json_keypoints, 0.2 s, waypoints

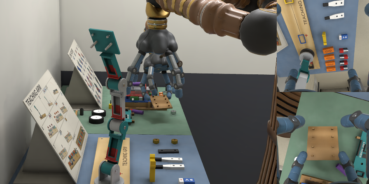R 443 -157 124, -15 49 -86, 86 -37 -36, 105, tips 0 -60 179, 60 0 179, 2 64 179, -64 -2 179. L 479 333 287, 0 0 -100, -78 -63 0, 195, tips 0 110 179, 110 0 179, 0 -110 179, -110 0 179. Base. Camera 506 1751 652, 2 -96 -27, -100 -2 2
{"right": {"points": [461.5, -215.8, 226.4, 389.7, -133.8, 146.2, 496.7, -179.7, 100.9], "thumb": [0.0, -60.5, 179.0], "index": [60.1, 0.0, 179.0], "middle": [2.2, 64.1, 179.2], "ring": [-64.1, -2.3, 179.2]}, "left": {"points": [479.1, 333.9, 406.9, 395.3, 265.8, 287.1, 563.1, 400.9, 286.7], "thumb": [0.0, 109.8, 178.8], "index": [109.8, 0.0, 178.8], "middle": [0.0, -109.8, 178.8], "ring": [-109.8, 0.0, 178.8]}, "base": [0.0, 0.0, 0.000]}

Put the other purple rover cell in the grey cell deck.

{"right": {"points": [462.1, -217.7, 222.0, 396.7, -138.4, 139.2, 490.8, -178.8, 99.2], "index": [60.0, 0.0, 179.5], "middle": [-8.8, 47.1, 175.2], "ring": [-47.1, 8.7, 175.2]}, "left": {"points": [479.3, 333.5, 406.9, 395.5, 265.5, 287.1, 563.3, 400.5, 286.8]}, "base": [0.1, -0.1, 0.000]}
